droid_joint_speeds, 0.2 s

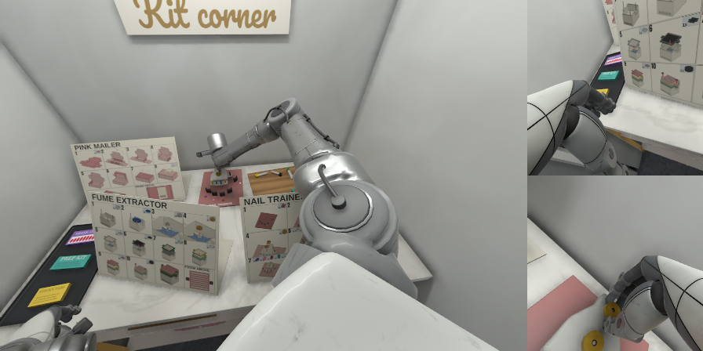R joints 69 65 -102 79 49 -43 94, 748 -513 67, 0 0 -100, 82 -57 0, 19, tips 16 33 134, 26 68 135, 7 69 135, -11 46 60. L joints 13 9 -34 138 -9 -114 34, 468 134 133, 0 0 -100, -100 0 0, 104, tips 9 10 133, 25 -112 135, 6 -113 135, -11 -113 131. Torso joints 794. Base. Head -53 41. Camera 107 -69 661, 45 -60 -66, -79 -61 0

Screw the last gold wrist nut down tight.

[0.12, -0.46, 0.06, -0.36, 0.48, -1.27, 1.23, 0.96, 0.000, 0.000, 0.000, 0.000, 0.000, 0.000, 0.000, 0.000, 0.000, 0.000, 0.000, 0.000, 0.00, 0.00, 0.00, 0.00, 0.00, 0.00, 0.00, 0.00, 0.000, 0.000, 0.000, 0.000, 0.000, 0.000, 0.000, 0.000, 0.000, 0.000, 0.000, 0.000, 0.000, 0.000, 0.000, 0.00, 0.00, 0.00]
